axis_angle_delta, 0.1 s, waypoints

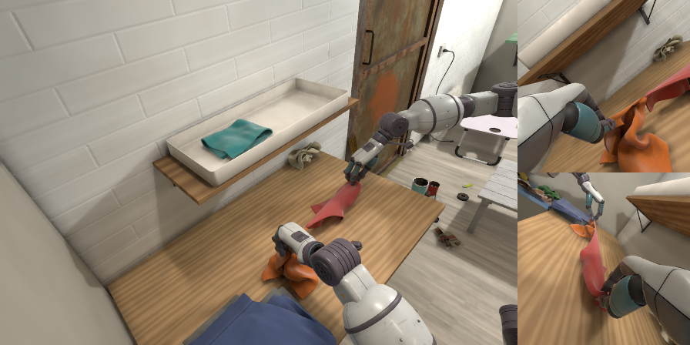R 730 -325 62, 15 10 -98, 69 70 18, 0, tips 23 62 148, 27 83 157, 5 76 156. L 888 132 116, 36 -14 -92, -78 50 -38, 0, tips 42 -60 149, 24 -71 155, 7 -57 149. Base. Camera 689 638 844, 36 -71 -61, -92 -37 -11

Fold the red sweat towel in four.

right position: -0.3 -1.4 -0.3; rotation: -0.79 0.42 -0.44 1.7; gripper: 0.1; thumb: 0.3 1.6 -1.0; index: 0.2 -3.4 -1.2; middle: 0.2 -1.5 -0.7
left position: 0.6 1.7 0.3; rotation: -0.21 0.21 0.96 1.0; thumb: -1.6 -1.9 -1.0; index: 0.5 2.5 -1.1; middle: 0.0 0.0 0.0
base: 0.1 0.0 0.0
